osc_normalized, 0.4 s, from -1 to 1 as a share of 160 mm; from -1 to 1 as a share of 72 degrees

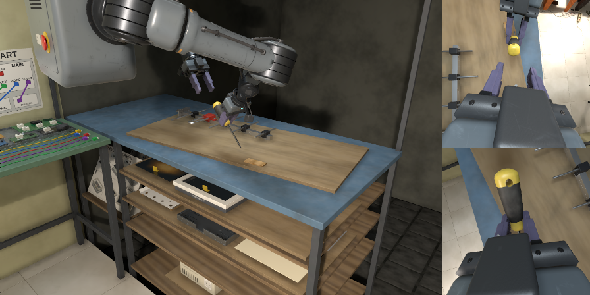R 512 90 154, 0 63 -78, 100 3 3, 28. L 499 213 257, 0 -66 -75, -100 -1 0, 50. Base. Camera -255 -947 568, 54 75 -38, 81 -58 0

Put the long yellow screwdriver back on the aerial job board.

[0.189, -0.549, -0.190, -0.174, -0.038, 0.062, 0.99, 0.000, 0.000, 0.000, 0.000, 0.000, 0.000, -0.07, 0.000, 0.000, 0.000]
